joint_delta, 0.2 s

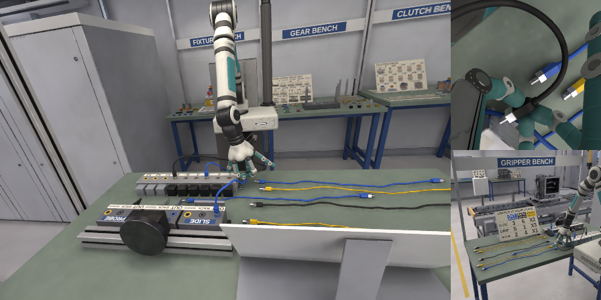R joints -1 21 132 29 30 -21, 447 64 38, 1 24 -97, 100 -6 0, 12, tips 0 -15 133, 100 -32 140, 7 11 131, -7 11 131, -98 -31 141. Torso joints 659. Base. Camera 1152 87 473, -90 -14 -41, -10 99 -11

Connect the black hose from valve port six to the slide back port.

R517503502505499480488t500512491i500500500m495492493r504492494l498499499 B500500500
